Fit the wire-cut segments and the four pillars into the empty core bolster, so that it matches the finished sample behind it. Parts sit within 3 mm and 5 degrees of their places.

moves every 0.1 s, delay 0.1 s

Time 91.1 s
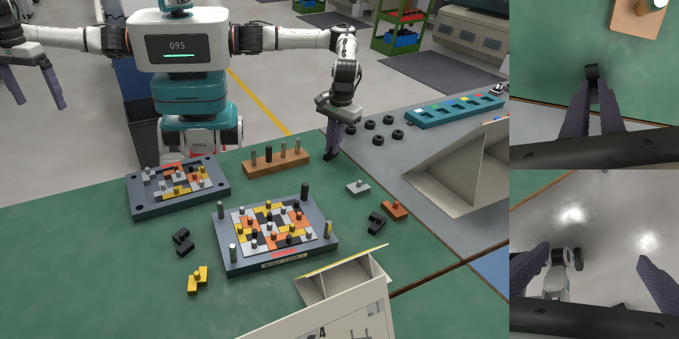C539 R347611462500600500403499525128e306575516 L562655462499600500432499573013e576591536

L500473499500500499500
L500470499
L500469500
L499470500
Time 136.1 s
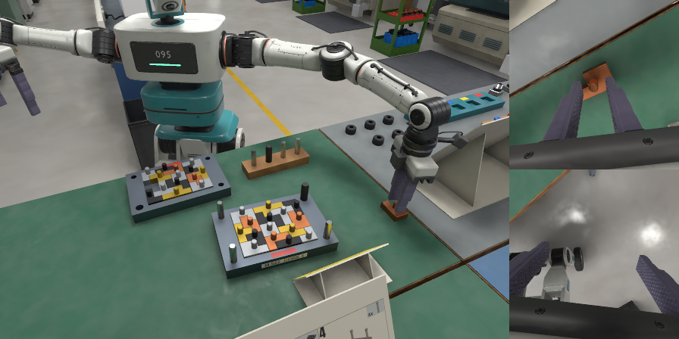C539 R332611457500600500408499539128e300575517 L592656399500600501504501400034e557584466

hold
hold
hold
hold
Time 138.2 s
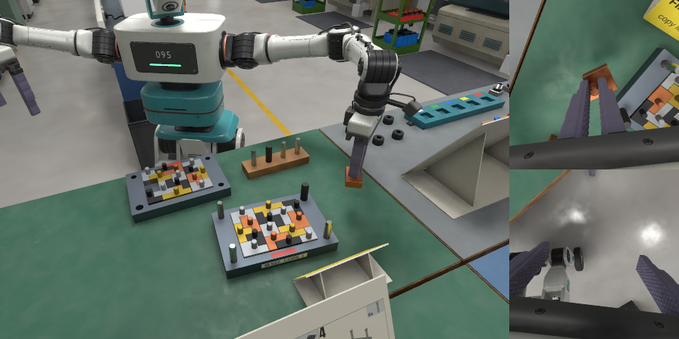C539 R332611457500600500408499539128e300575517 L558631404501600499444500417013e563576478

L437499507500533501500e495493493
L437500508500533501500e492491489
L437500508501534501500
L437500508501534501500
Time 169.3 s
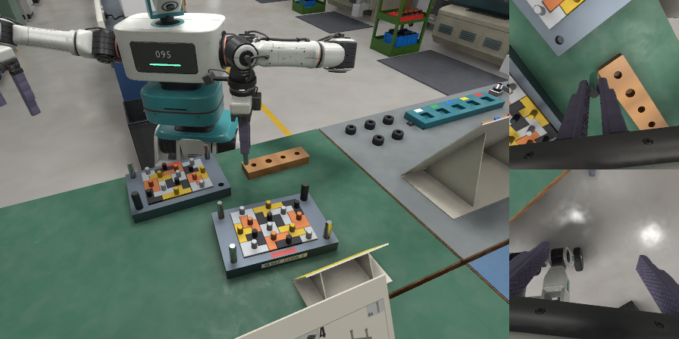C539 R332611457499600500408499539128e300575517 L491634432501600501509499600015e556580466

L467511479
L480512487
L492508493
hold
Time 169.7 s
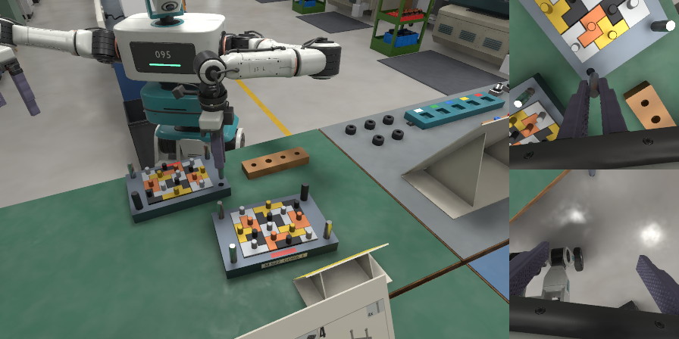C539 R332611457500600500408499539128e300575517 L475639423500600500509500600015e543579453

hold
hold
L501504500
L502508499
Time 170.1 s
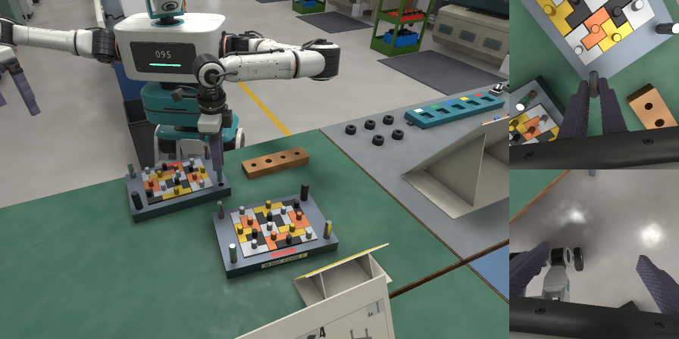C539 R332611457500600500408499539128e300575517 L475639422500600500509500600015e543579453

L502510499
L500509500
L500510500
L500512500
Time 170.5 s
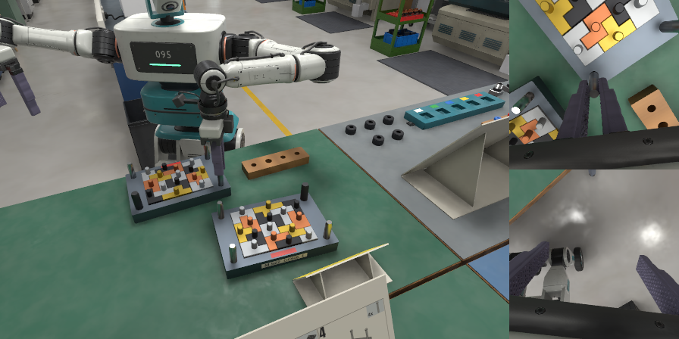C539 R332611457500600500408500539128e300575517 L475643422500600500509500600015e544581453

L500513500
L500511500
L500506500
hold
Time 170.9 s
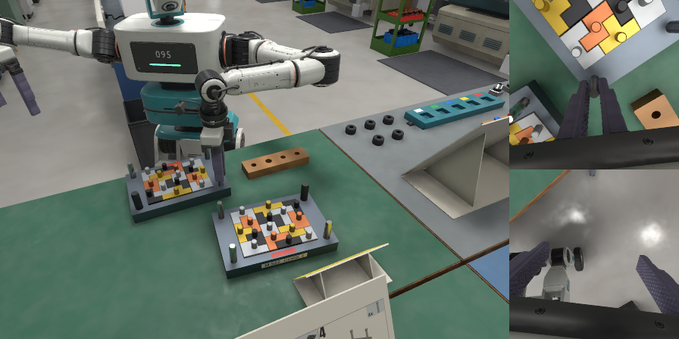C539 R332611457500600500408499539128e300575517 L475648422500600500509500600015e544583453

hold
L500501500500500500510
L500501500500500500509
hold
hold
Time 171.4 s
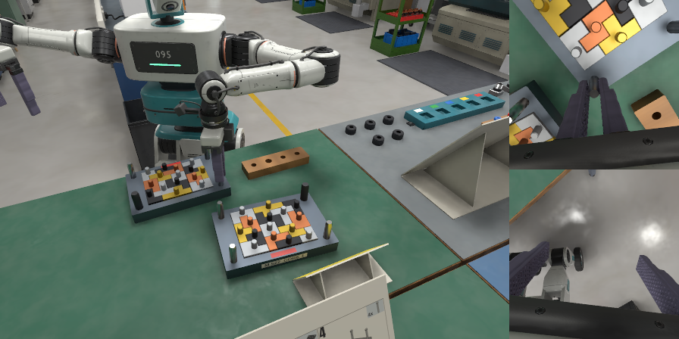C539 R332611457500600500408500539128e300575517 L475648422500600500509500600025e544583453

L500499500
L500491500
L501481500500500500510
L502476501
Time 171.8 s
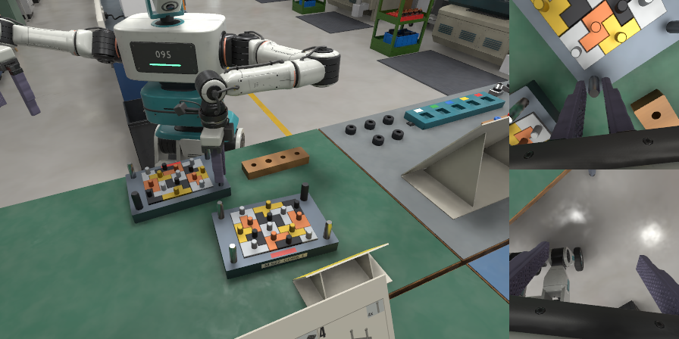C539 R332611457500600500408499539128e300575517 L476647422500600500509500600024e544582453

L506474501500500500540e503487505
L521473504500500500540
L538473509500500500540
L550476512500500500540
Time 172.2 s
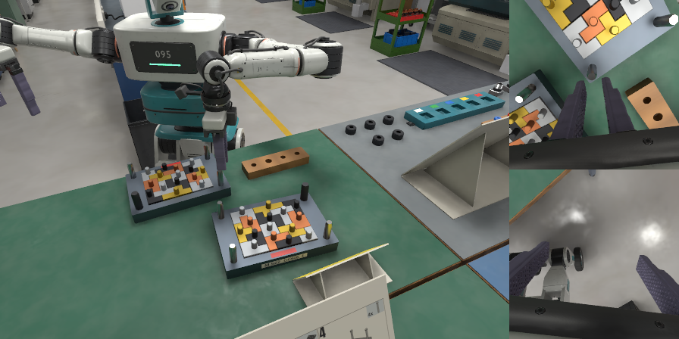C539 R332611457500600500408500539128e300575517 L482634423500600499509501600027e550578459

L554479512501500500532
L554484512
L552488512
L540496509
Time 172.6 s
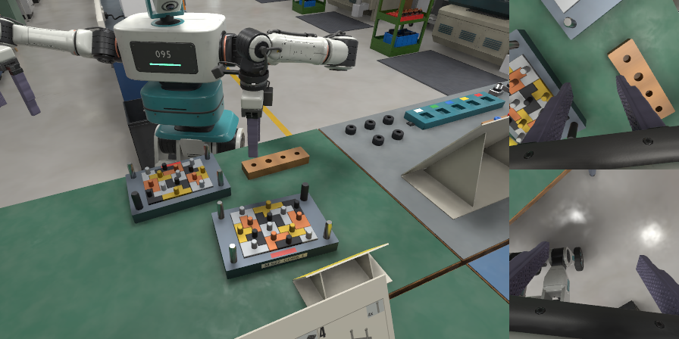C539 R332611457500600500408500539128e300575517 L502627428499600500509500600065e560580472

L526503506
L512504502
L504501500
L500500500
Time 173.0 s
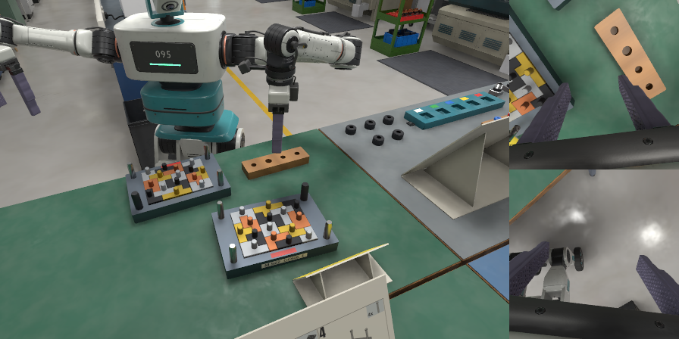C539 R332611457500600500408500539128e300575517 L515626431499600500509500600070e565584481

hold
hold
hold
hold
